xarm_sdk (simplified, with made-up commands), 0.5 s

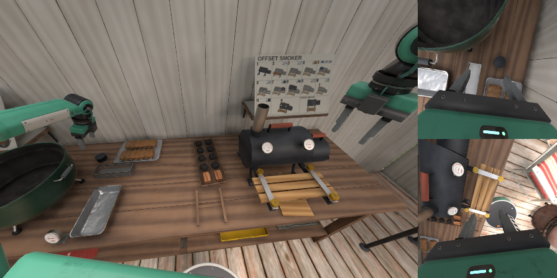R 473 -343 437, -1 0 -100, -77 -64 1, 52. L 593 668 208, -7 33 -94, 98 22 0, 78. Base. Head 6 41. Camera 138 9 675, 75 8 -66, 10 -99 0
right.set_servo_cartesian([472.7, -343.4, 437.2, 179.6, 0.3, -50.2])
right.set_gripper_position(405)
left.set_servo_cartesian([592.8, 668.4, 207.6, 179.9, -20.0, 102.6])
left.set_gripper_position(605)
base.move(0.0, 0.0, 0.0)
head.move(5.9, 41.0)

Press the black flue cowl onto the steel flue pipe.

right.set_servo_cartesian([473.1, -343.1, 437.0, 179.6, 0.3, -50.2])
left.set_servo_cartesian([635.3, 701.2, 112.1, 179.9, -20.0, 102.5])
base.move(0.0, -0.1, 0.0)
head.move(5.8, 41.0)
